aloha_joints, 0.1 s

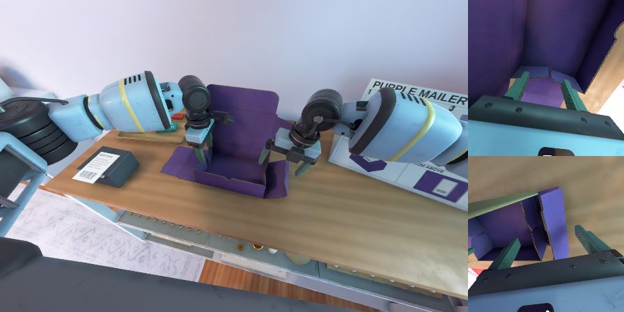R joints 119 32 -90 99 -88 78 -107, 522 -92 88, 3 21 -98, -12 -97 -21, 110. L joints 117 31 -89 89 87 -89 -40, 564 158 78, 2 0 -100, -99 12 -2, 65. Torso joints 371. Base. Head 8 48. Camera 203 10 471, 66 9 -74, 13 -99 0
[2.045, 0.549, -1.555, 1.549, 1.518, -1.553, -0.694, 0.59, 2.069, 0.564, -1.578, 1.723, -1.528, 1.356, -1.866, 1.00, 0.371, 0.000, 0.000, 0.000, 0.132, 0.839]

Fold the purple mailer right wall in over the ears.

[2.024, 0.546, -1.566, 1.539, 1.521, -1.545, -0.698, 0.59, 2.010, 0.538, -1.594, 1.699, -1.578, 1.292, -1.864, 1.00, 0.370, 0.000, 0.000, 0.000, 0.132, 0.839]
